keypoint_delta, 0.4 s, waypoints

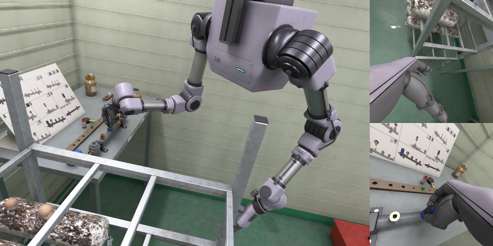R -292 587 984, -1 100 0, -71 -1 70, 19, tips 14 30 124, 22 63 125, 5 65 125, -12 43 56, -28 40 51. L 273 788 685, -68 44 58, 21 -64 74, 96, tips 15 12 123, 26 -105 124, 5 -106 125, -16 -106 122, -40 -102 103. Base. Camera 1546, 6 48 88, 99 -13 0

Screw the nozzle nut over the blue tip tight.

R499500502490500505515501490t504534485i499485494m500480490r500499500l500499500 L501501500499498501499499502i500500500m500500500 B500500500
